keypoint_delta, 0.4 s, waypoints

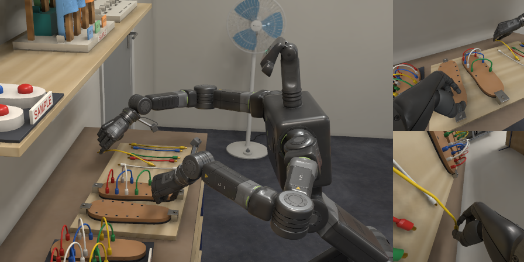R -323 849 1921, -58 81 6, -27 -13 -95, 1, tips 15 35 124, 16 58 125, 7 45 65, -10 42 57, -21 41 52. L -68 824 1529, 5 88 47, 99 0 -10, 10, tips 15 -29 124, 15 -64 125, 7 -44 74, -10 -41 66, -21 -39 60. Base. Camera 911, 1 37 93, 100 -3 0

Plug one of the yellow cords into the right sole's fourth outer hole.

R518433486548527469540523485t501506498i501494498m500500500r500500500l500500500 L500500500504500500495500501t500500500i500500500m500500499r500500500l500500500 B500500500
